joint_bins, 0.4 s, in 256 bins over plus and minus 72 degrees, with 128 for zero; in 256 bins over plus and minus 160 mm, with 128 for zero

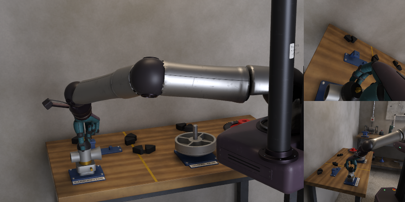R joints -61 81 -63 59 35 50 62, 654 295 931, -1 1 -100, 79 -62 -2, 40, tips 13 19 124, 24 73 125, 6 74 124, -10 43 56, -22 42 51. Torso joints 780. Camera -779 991 1563, 79 -54 -30, -57 -82 -4

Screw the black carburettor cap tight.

150 138 125 79 128 180 181 64 130 128 128 128 128 128 128 128 128 128 128 128 128 128 128 128
